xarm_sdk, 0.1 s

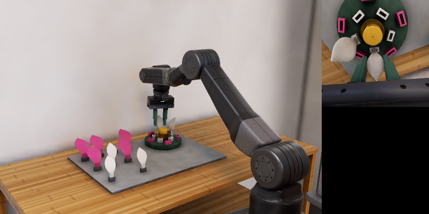R 794 -10 894, 4 0 -100, 18 98 1, 31. Base. Camera -652 755 1430, 85 -45 -27, -47 -88 1
arm.set_servo_cartesian([793.7, -10.2, 893.7, 179.3, 2.4, 169.4])
arm.set_gripper_position(238)
base.move(0.0, 0.0, 0.0)

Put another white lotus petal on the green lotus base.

arm.set_servo_cartesian([793.2, -10.5, 887.5, 179.3, 2.4, 169.5])
arm.set_gripper_position(215)
base.move(-0.1, 0.1, 0.0)
